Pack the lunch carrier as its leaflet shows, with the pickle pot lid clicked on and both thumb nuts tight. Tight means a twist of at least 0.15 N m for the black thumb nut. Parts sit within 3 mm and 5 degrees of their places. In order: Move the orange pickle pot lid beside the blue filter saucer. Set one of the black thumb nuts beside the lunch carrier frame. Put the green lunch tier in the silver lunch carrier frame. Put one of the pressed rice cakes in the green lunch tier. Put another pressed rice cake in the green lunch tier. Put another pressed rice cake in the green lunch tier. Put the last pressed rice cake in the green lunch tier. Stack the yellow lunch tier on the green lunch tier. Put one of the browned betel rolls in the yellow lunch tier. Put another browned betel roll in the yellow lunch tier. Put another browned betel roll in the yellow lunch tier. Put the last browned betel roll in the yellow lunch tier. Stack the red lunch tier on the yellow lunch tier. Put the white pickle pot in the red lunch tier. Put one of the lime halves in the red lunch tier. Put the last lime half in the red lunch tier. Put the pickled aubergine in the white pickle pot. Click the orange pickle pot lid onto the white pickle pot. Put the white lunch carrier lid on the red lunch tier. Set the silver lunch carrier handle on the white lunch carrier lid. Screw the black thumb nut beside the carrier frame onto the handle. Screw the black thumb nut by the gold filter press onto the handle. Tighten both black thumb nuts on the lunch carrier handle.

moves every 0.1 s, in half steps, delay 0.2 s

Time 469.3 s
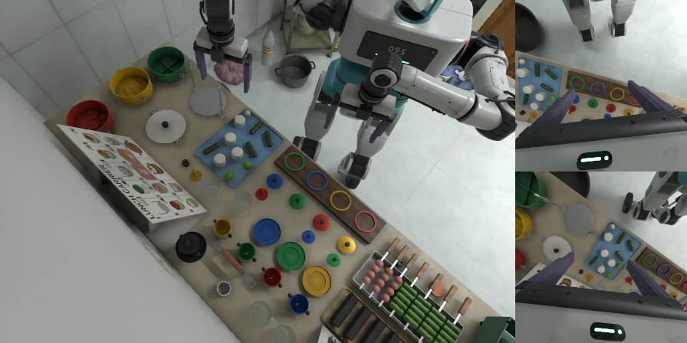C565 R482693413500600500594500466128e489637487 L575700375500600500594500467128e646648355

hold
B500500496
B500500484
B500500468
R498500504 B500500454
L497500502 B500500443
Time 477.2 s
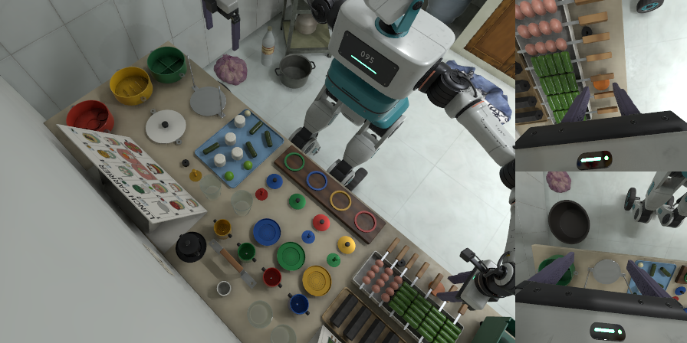C565 R476709478500600500570500428128e515653541 L651750268500600500570500571056e683683336

L500540500
L500528500
hold
L500504500
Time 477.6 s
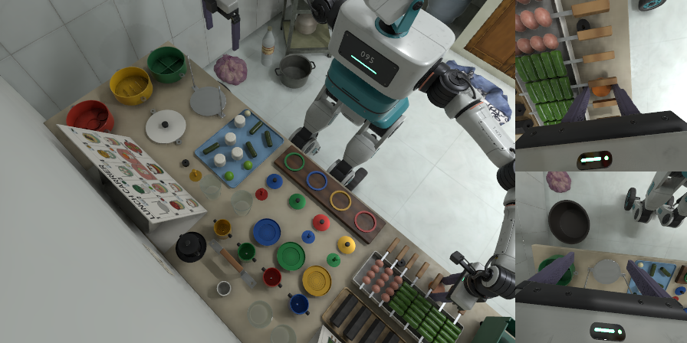C565 R476709478500600500570500428128e515653541 L651759268500600500570500571056e683686336

hold
L500500500500500500474
hold
hold
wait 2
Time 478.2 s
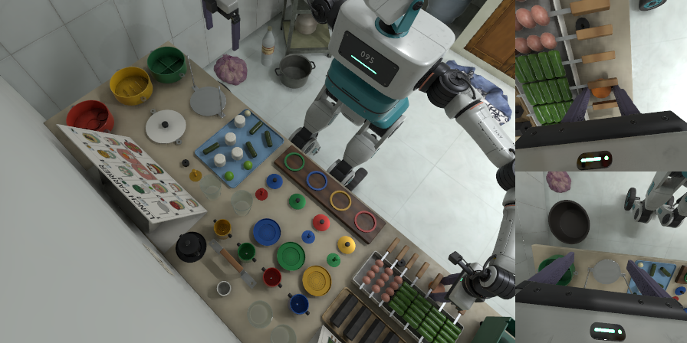C565 R476709478500600500570500428128e515653541 L651759268500600500570500571049e683686336

hold
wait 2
L514494515
L529490529
L539492537
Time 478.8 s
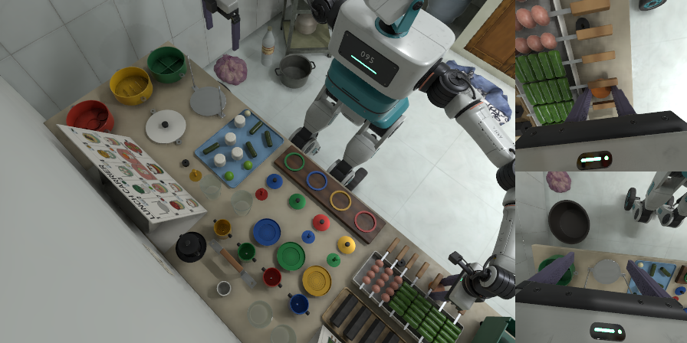C565 R476709478500600500570500428128e515653541 L652759269500600500570500571047e685686337

L541494540
L540490538
L535480535
L522456522
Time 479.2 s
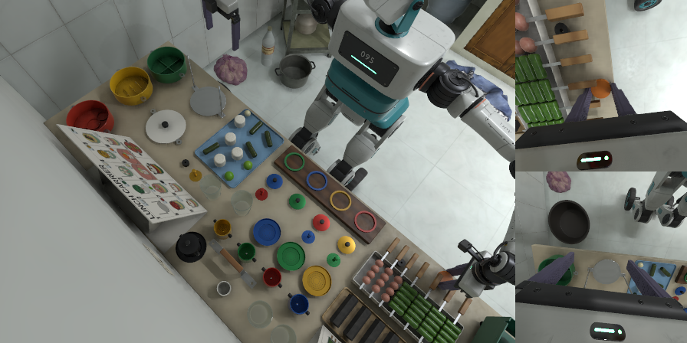C565 R476709478500600500570500428128e515653541 L661757278500600499570500571047e697685344

L502436511
L470432513500508500500
L439440521500514500500
L418456528502518499500
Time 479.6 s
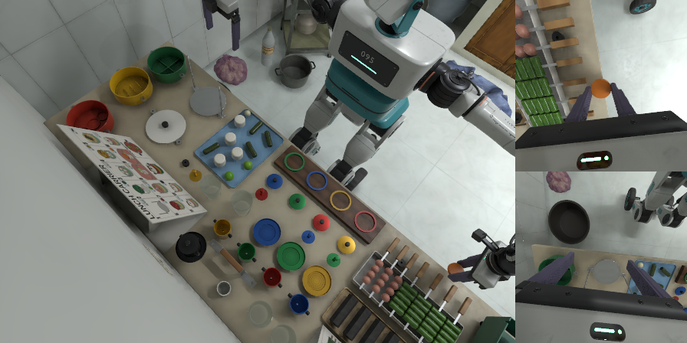C565 R476709478500600500570500428128e515653541 L661745282500600499572501569047e700684346

L406474531502518499500
L402486533500518500500
L401490534501520502500e460490476
L401492534501520502500e451486473
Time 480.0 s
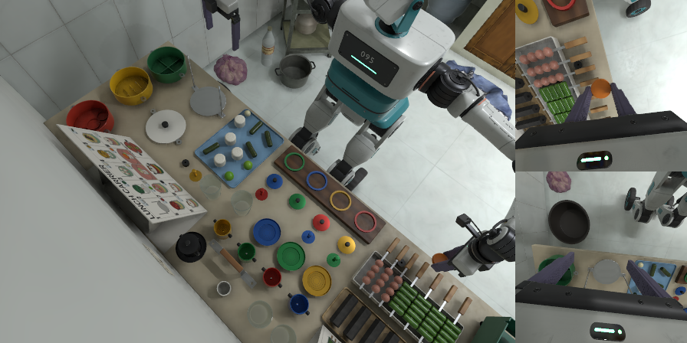C565 R476709478500600500570500428128e515653541 L641738288501600499581500559047e693683341

L399494533501518502500
L401496534500518500500
L401498534500518500500
L401500534501518502500
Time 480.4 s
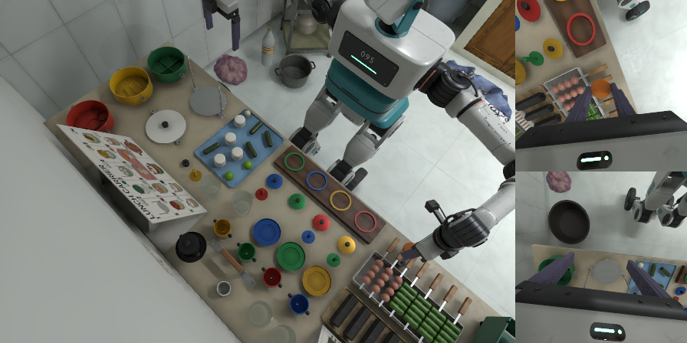C565 R476709478500600500570500428128e515653541 L619736296501600500588499547047e681681335

L402500533501520502500
L404500532500520500500
L404500532498518501500e426488486
L402502533499518503500
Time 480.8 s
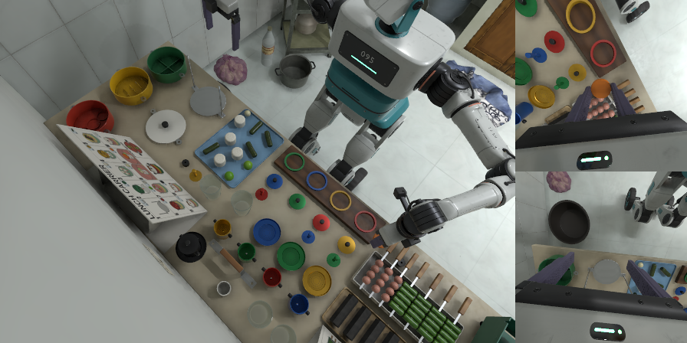C565 R476709478500600500570500428128e515653541 L597736303501600500594499533047e666680330

L401502534499518503500
L401504534500518500500
L401506532500518500500
L402510533499520503500
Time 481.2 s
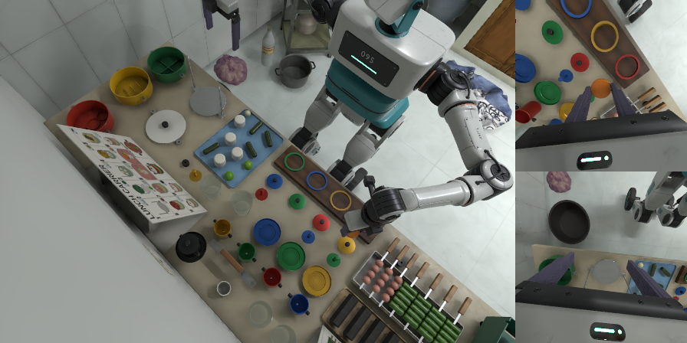C565 R476709478500600500570500428128e515653541 L575737311501600500598499520047e647678329

L402512533499520503500
L402516533498518501500
L402522533498518501500
L410534531498518501500
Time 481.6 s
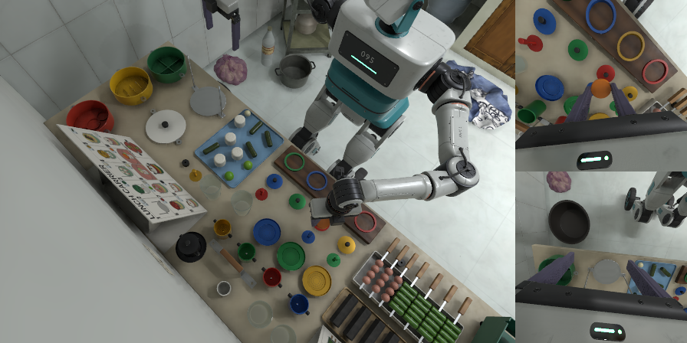C565 R476709478500600500570500428128e515653541 L553739319500600500600500505047e626679333

L426544525498516501500
L456548513499512503500
L483544504
L497526499500502500500
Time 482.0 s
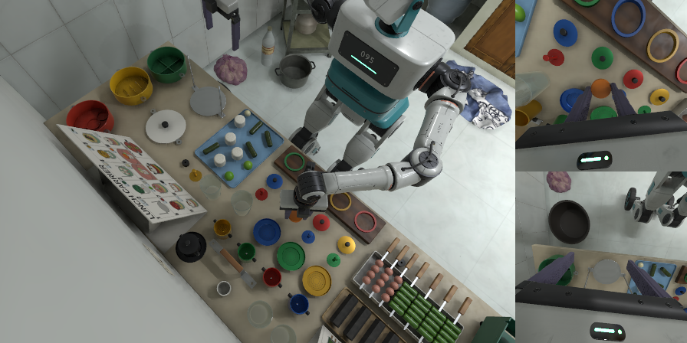C565 R476709478500600500570500428128e515653541 L537748324501600500600499493047e611683340

L500510500
hold
hold
hold
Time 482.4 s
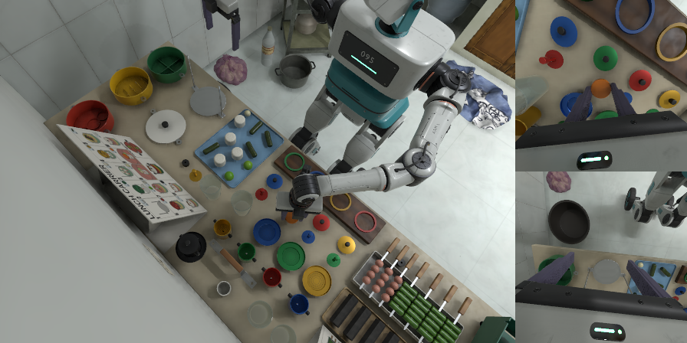C565 R476709478500600500570500428128e515653541 L537752324501600500600499492047e610685340

hold
hold
L502498499
hold
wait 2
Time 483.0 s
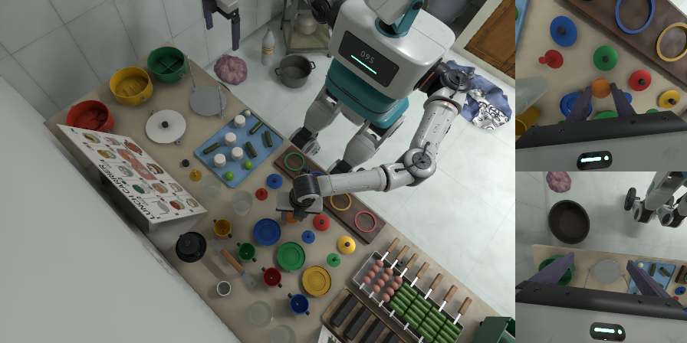C565 R476709478500600500570500428128e515653541 L537752324501600500600499492047e610685340

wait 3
L500520500
L498538501501500502500
L500538500
L500524500
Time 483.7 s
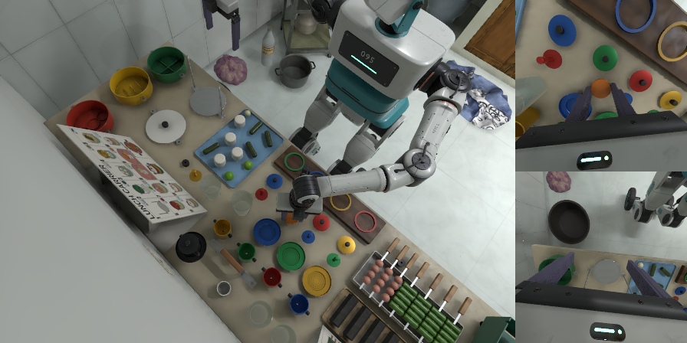C565 R476709478500600500570500428128e515653541 L537756324500600500600500492047e610687340

L500512500
L500504500498500501512
hold
L500500500500500500500
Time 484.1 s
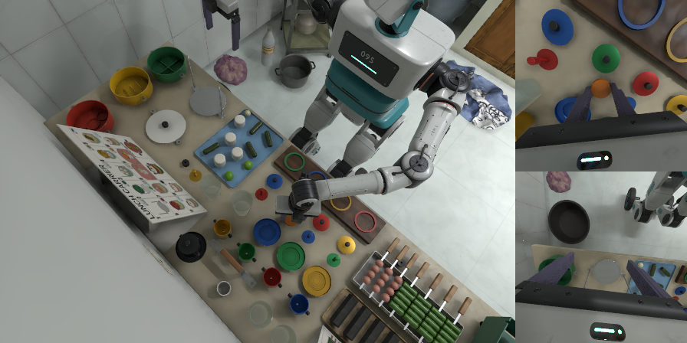C565 R476709478500600500570500428128e515653541 L537759324500600500600500492047e611688340

hold
hold
hold
hold
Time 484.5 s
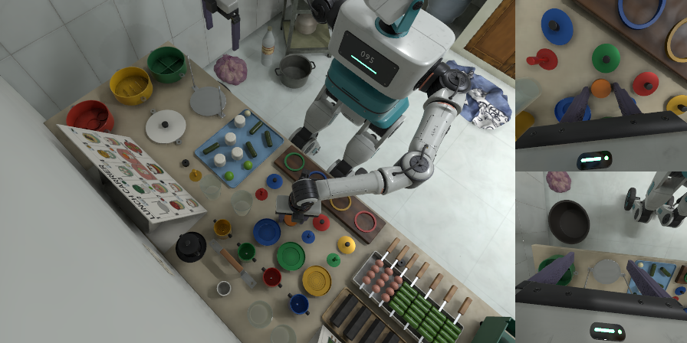C565 R476709478500600500570500428128e515653541 L537759324500600500600500492059e611688340

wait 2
L500474500
L504446499500498500523
L525432491500490500500
L550434481500482500500
L571448473500476500500
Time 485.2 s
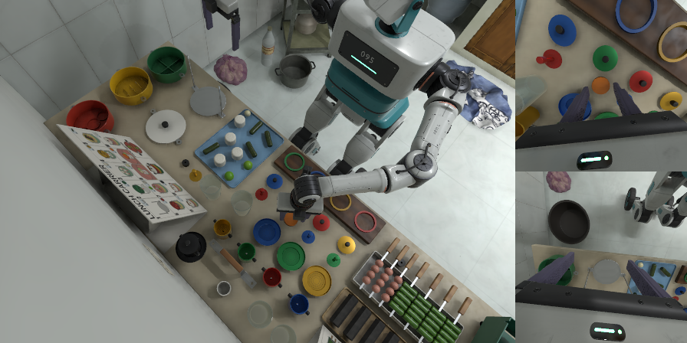C565 R476709478500600500570500428128e515653541 L539750323500600500600500496059e613684338

L584464468502474499500
L593478467502476499500
L595484466502476499500e591488478
L594488464502474499500
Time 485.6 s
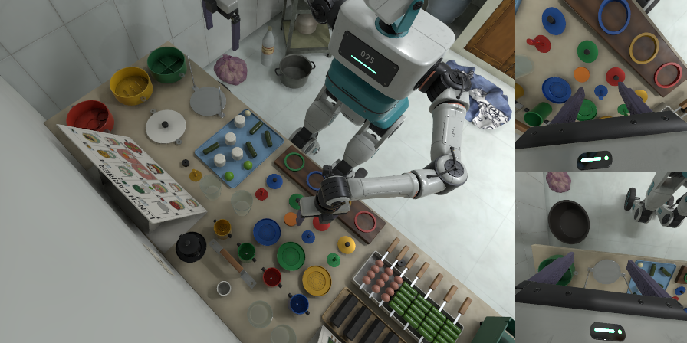C565 R476709478500600500570500428128e515653541 L557741317499600499599501514082e631680331

L594492464502474499500
L595496466502476499500
L595496466501476497500
L595498466501476497500
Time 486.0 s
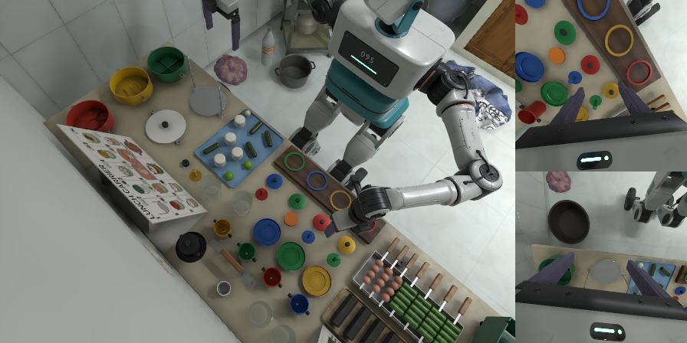C565 R476709478500600500570500428128e515653541 L578739309499600500594501533082e651679329

L594500464500476500500
L594500464500476500500
L595500466502474499500
L593504467502474499500
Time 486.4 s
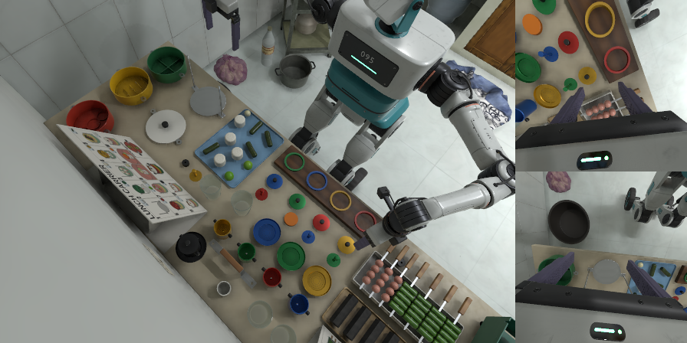C565 R476709478500600500570500428128e515653541 L599738301499600500586501550082e668681331

L592506466501476497500
L591510467499476498500
L583516469500478500500
L553526479500486500500
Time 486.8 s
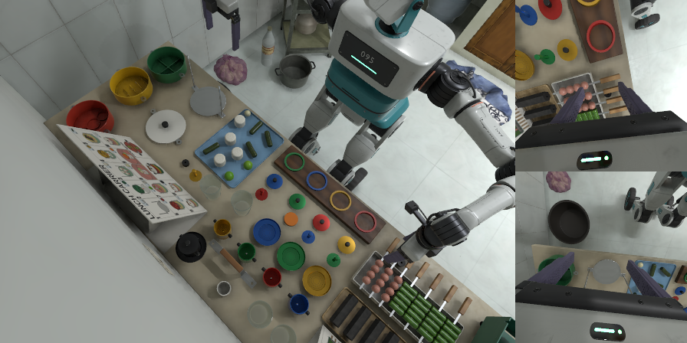C565 R476709478500600500570500428128e515653541 L620740294499600500575500566082e682682335

L523532492499492498500
L506522498
hold
hold
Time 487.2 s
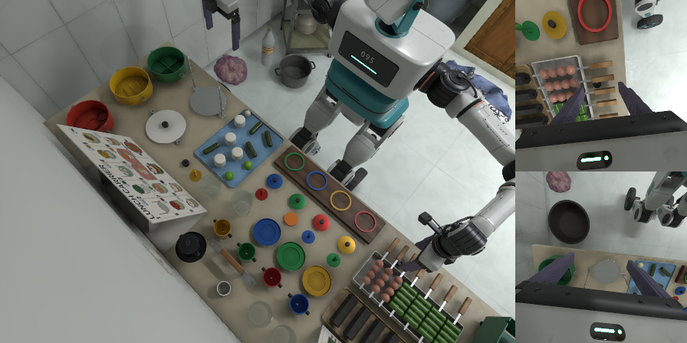C565 R476709478500600500570500428128e515653541 L627745291500600500570500572082e686684337

hold
hold
hold
L498500501
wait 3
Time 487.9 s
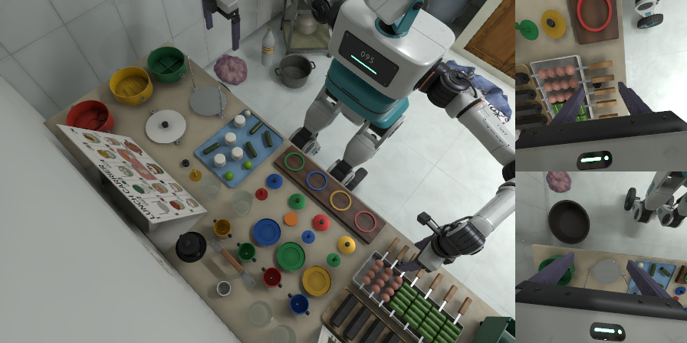C565 R476709478500600500570500428128e515653541 L627745291500600500570500571082e686684337

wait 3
L506512506
L514524510
L513528508
L505530504
L501532502
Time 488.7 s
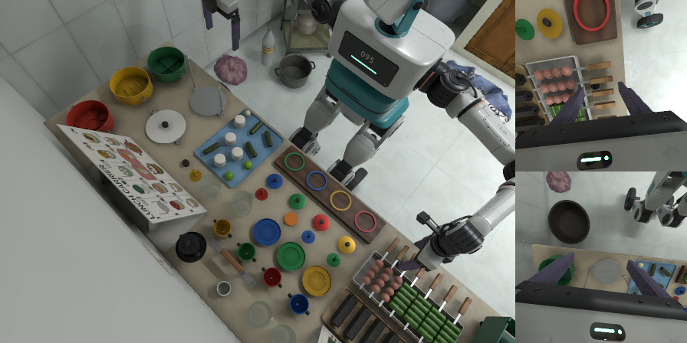C565 R476709478500600500570500428128e515653541 L629749292500600500570500571082e689684338

L498530501
L496524505
L493518507
L493514507
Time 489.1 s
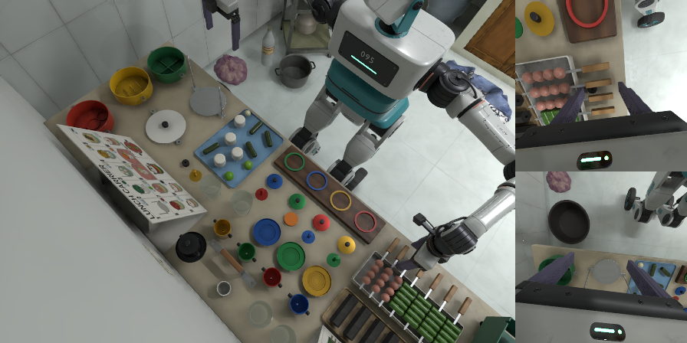C565 R476709478500600500570500428128e515653541 L629755293500600500570500571082e689686339

L489514509
L491514511
L492512510504504499500
L496512505
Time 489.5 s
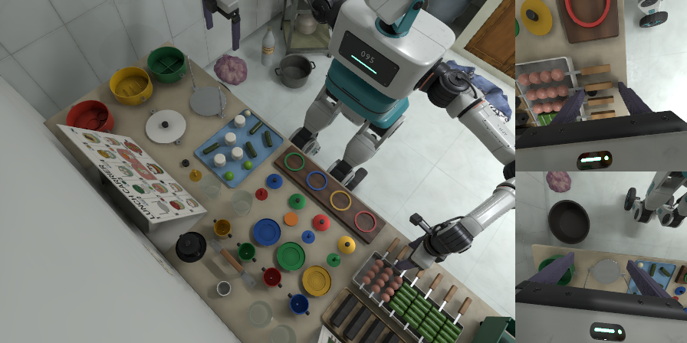C565 R476709478500600500570500428128e515653541 L628757293500600498569502573081e689686339

L498512501
hold
L499504503
hold
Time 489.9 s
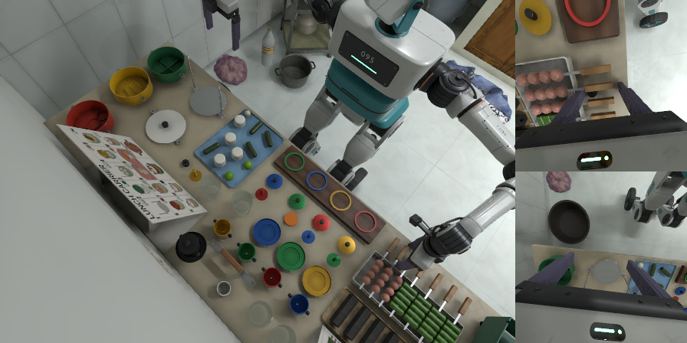C565 R476709478500600500570500428128e515653541 L628759293499600500569501572082e689686338

hold
hold
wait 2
L502498503507502493500e483494489
L508494504515502486500
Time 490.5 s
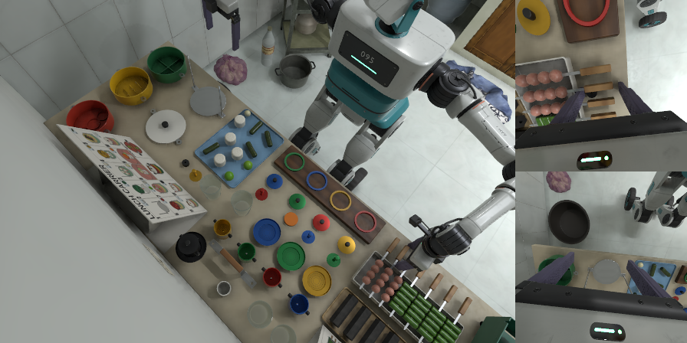C565 R476709478500600500570500428128e515653541 L628759293500600500570501572082e689686338

L511488505520502480500
L509486506525500476500
L505484504524500475500
L502486503522500476500
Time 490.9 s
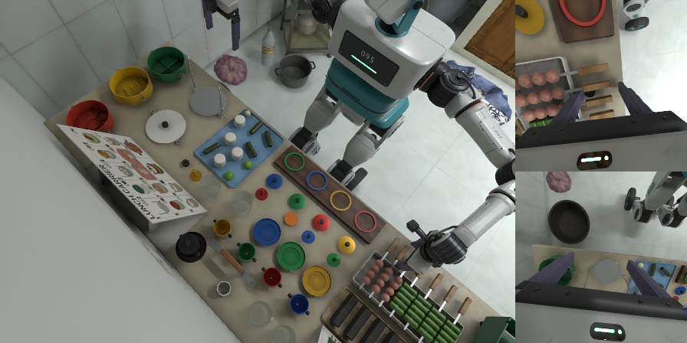C565 R476709478500600500570500428128e515653541 L630756294513598514569480570082e678685334

L502488503518500481500
L501492502513500487500
L500496500507500493500
L499496498
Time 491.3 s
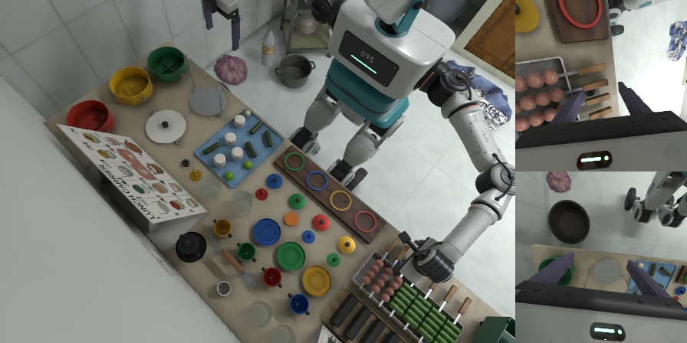C565 R476709478500600500570500428128e515653541 L631754295527592528564461566082e664686330

L494482492495500503500
L488464486491500508500
L485450484488498510500
L484450487485496510500
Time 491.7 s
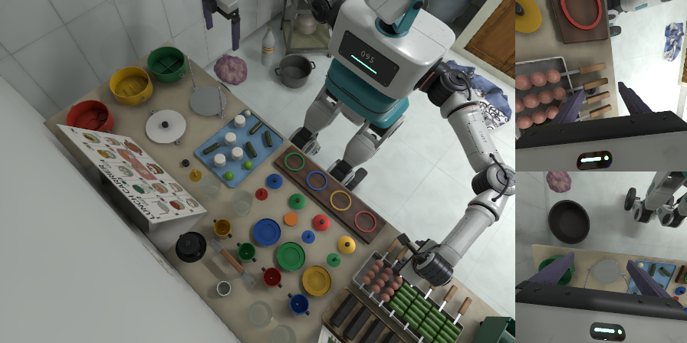C565 R476709478500600500570500428128e515653541 L629750293525593527565463566082e664684330

L487468492487484506500
L489490498488472500500
L488500500489468498500e506492501
L491502501489468498500
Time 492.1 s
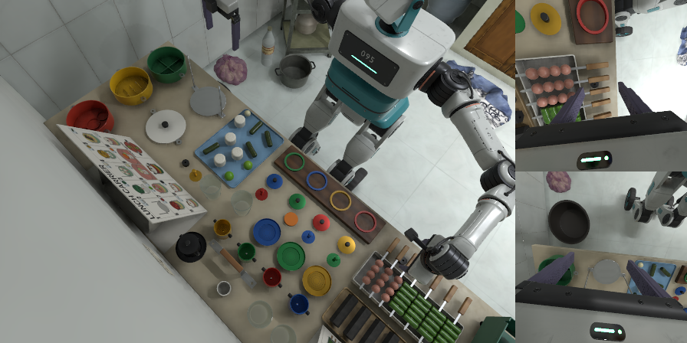C565 R476709478500600500570500428128e515653541 L626742291519596519558473577082e668682331

L491500501490466499500
L491502501490466499486
L491502501490468499500
L490502499491466501500
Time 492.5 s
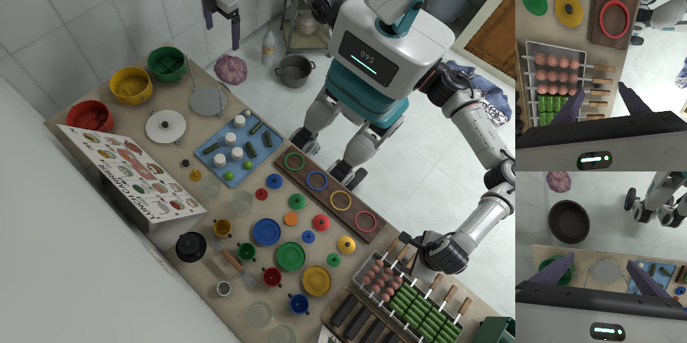C565 R476709478500600500570500428128e515653541 L624743292516598516536480591082e670681331

L490502499491466501500
L491504501493466500500
L491504501493466500500
L491504501491466501500
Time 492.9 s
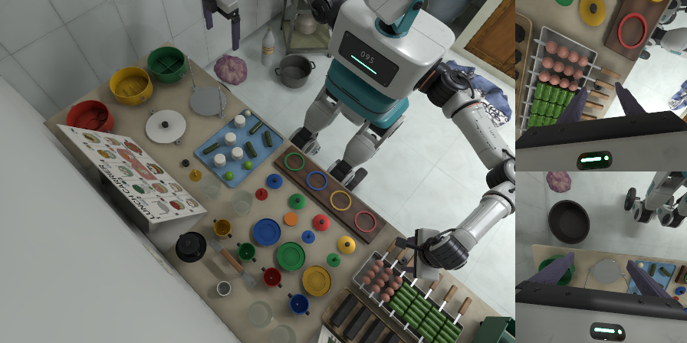C565 R476709478500600500570500428128e515653541 L622743292512599513511486598068e672681332

L491502501491466501500
L490502499491466501500
L490504499492466503500
L491504501494466502500
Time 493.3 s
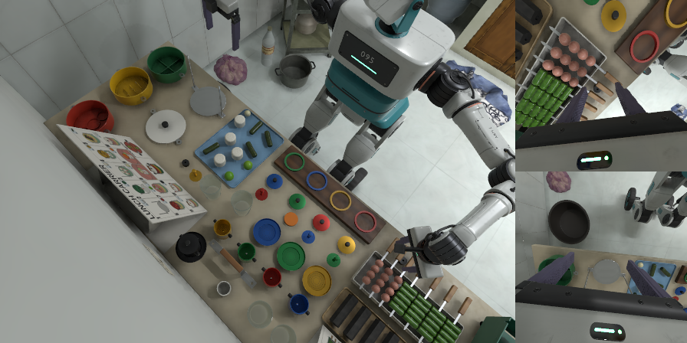C565 R476709478500600500570500428128e515653541 L620744292508599508484493598068e673682332

L491502501494466502500
L488502500492466503500
L490504499493466504500
L491504501495466503500
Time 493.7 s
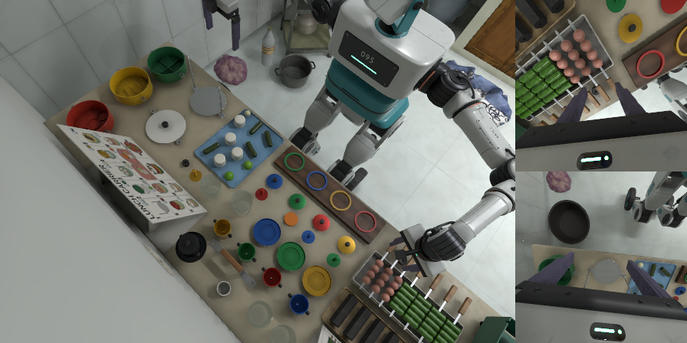C565 R476709478500600500570500428128e515653541 L618745292505600505459498591068e675682333

L491504501495466503500
L491502501495468503500
L493502500495472503500
L493502500498478504500
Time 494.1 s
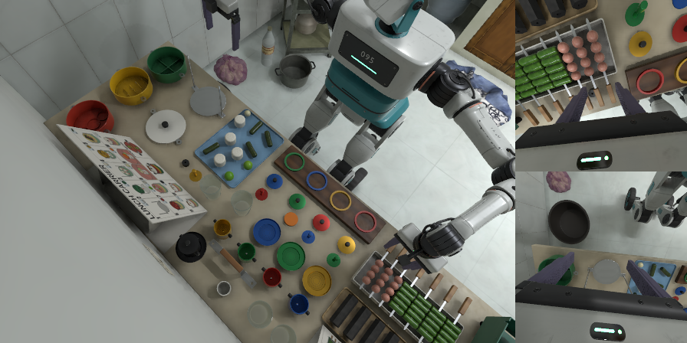C565 R476709478500600500570500428128e515653541 L616745292502600502437500577068e677683333

L496502501499488503500
hold
hold
hold
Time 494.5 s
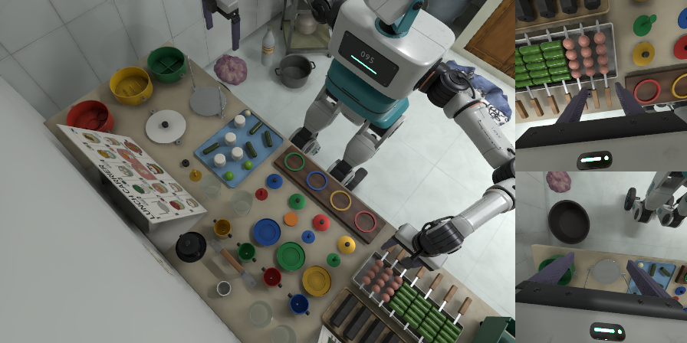C565 R476709478500600500570500428128e515653541 L615746292500600500429500570068e678683333

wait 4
L500514500e501496502
L502528499
L502532499
L500534500
L500534500
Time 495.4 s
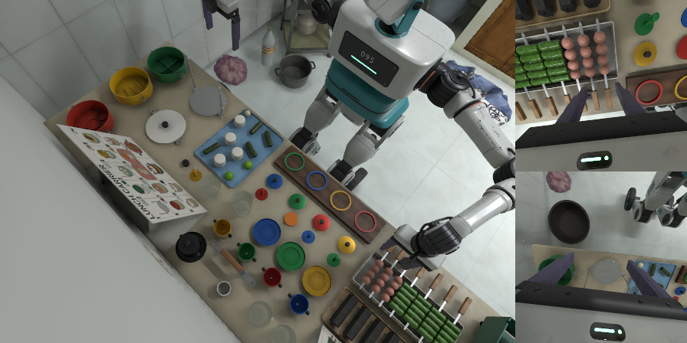C565 R476709478500600500570500428128e515653541 L615750292500600500429500570068e678683333

L500532500
L505526504
L509518511
L515510516
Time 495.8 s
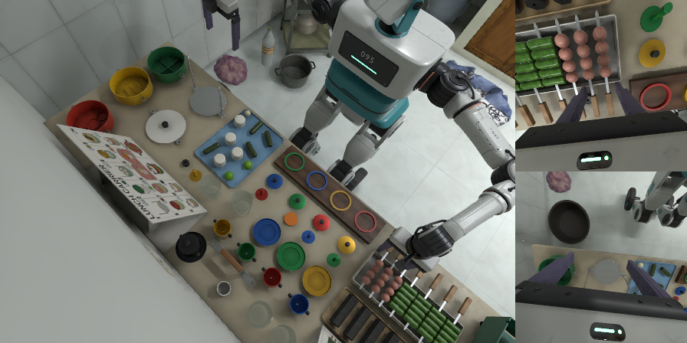C565 R476709478500600500570500428128e515653541 L615757292500600500429500570068e678685334

L518502520
L520500520500498500500
L519500521
L519500521500500500500
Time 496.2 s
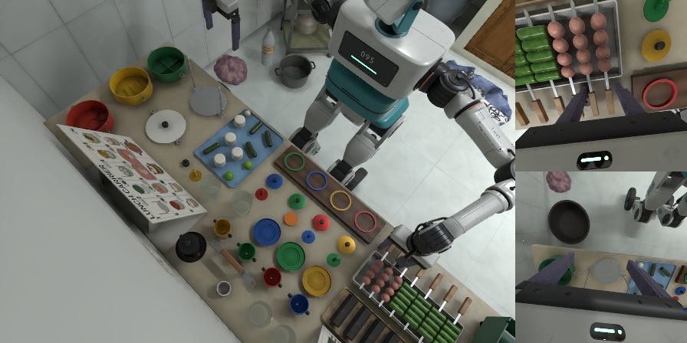C565 R476709478500600500570500428128e515653541 L619758296500600500429500570068e683685336

L520500520
L520500520
L519500518
L512500511
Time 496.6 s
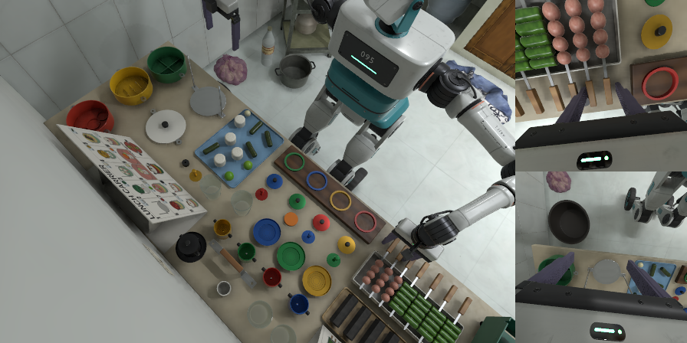C565 R476709478500600500570500428128e515653541 L623759300500600500429500570068e689685339

L503498505
L501484502
L505470504
L517476518
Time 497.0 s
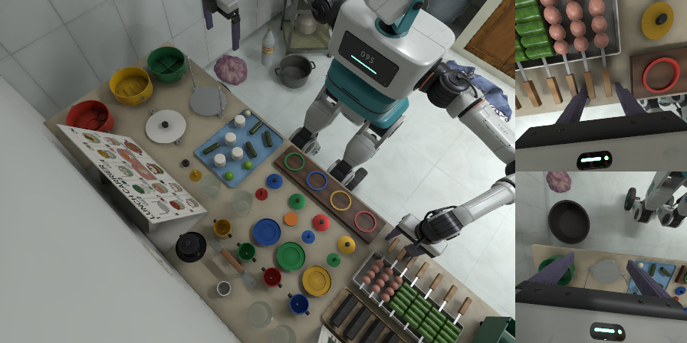C565 R476709478500600500570500428128e515653541 L625758303500600500429500570068e691685340

L529492526500500500476
L537500509
L538500485
L535500472
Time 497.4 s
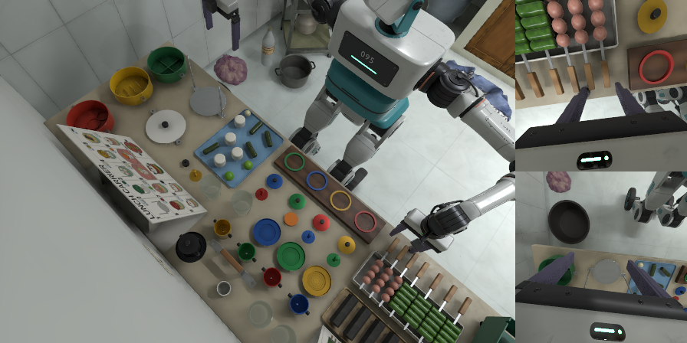C565 R476709478500600500570500428128e515653541 L630754306500600500429500570068e696685343

L529500471
L517500482
hold
hold
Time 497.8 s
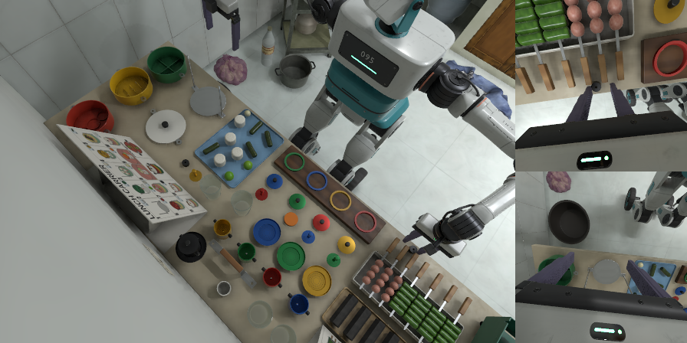C565 R476709478500600500570500428128e515653541 L637754301499600500429500570044e698685345

hold
hold
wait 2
L502510496
L504520492
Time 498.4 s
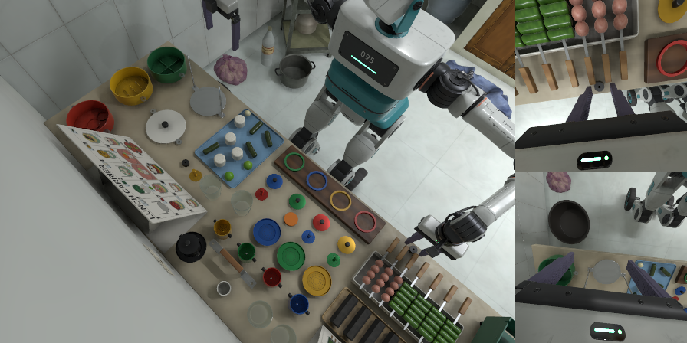C565 R476709478500600500570500428128e515653541 L637754300500600500429500570044e698685345

L504522495
L501520497
L500512500
hold
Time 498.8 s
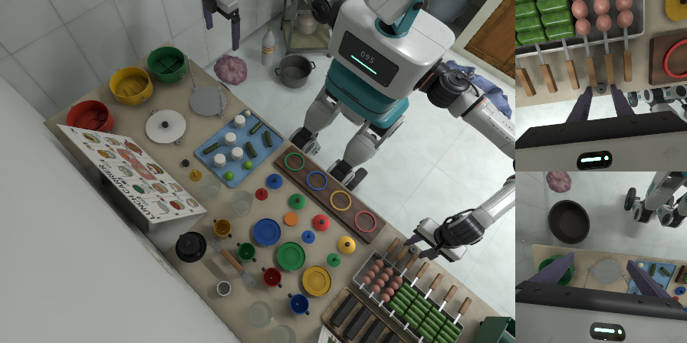C565 R476709478500600500570500428128e515653541 L638758299500600500429500570044e698685344

hold
L500500500500500500460
L500500500500500500460
L500500500500500500460
L500500500500500500468
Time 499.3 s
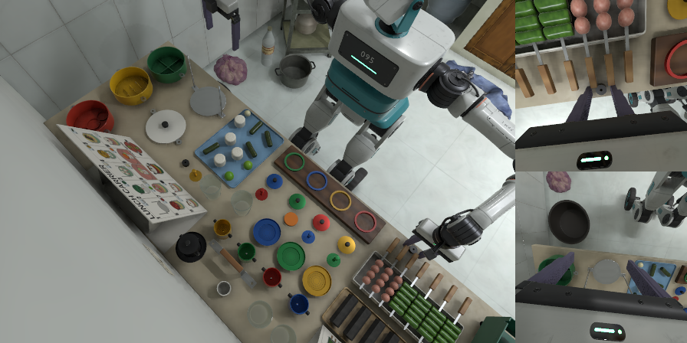C565 R476709478500600500570500428128e515653541 L638759299500600500429500570043e698685344

hold
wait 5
L502476503
L503450508
L499430513500504500500
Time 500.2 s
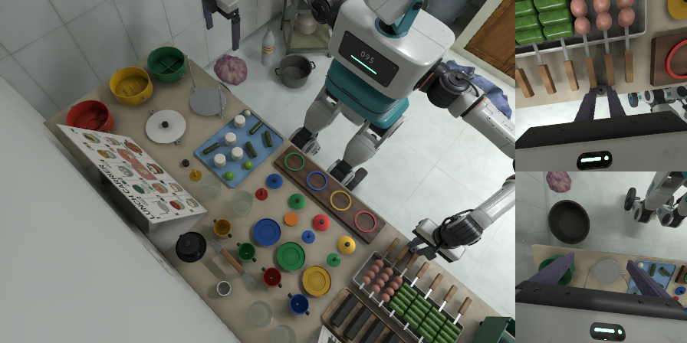C565 R476709478500600500570500428128e515653541 L638759300500600500429500570024e698685345

L490418518502512499500
L474414529502520499500
L457418540501526497500
L445428551501530497500
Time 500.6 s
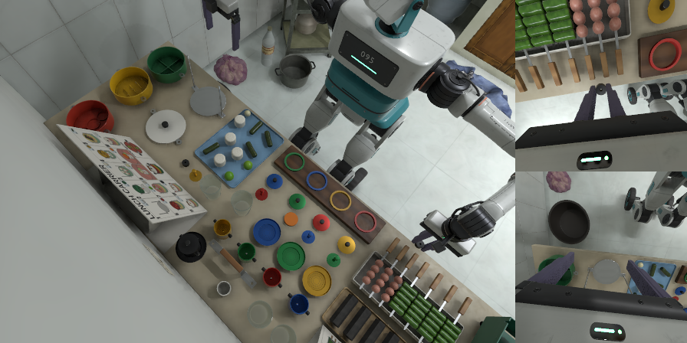C565 R476709478500600500570500428128e515653541 L636742303499600500433500574024e698684345

L438438558502530499500e464480478
L434446560501530502500
L431452562501530502500
L429458563502530499500
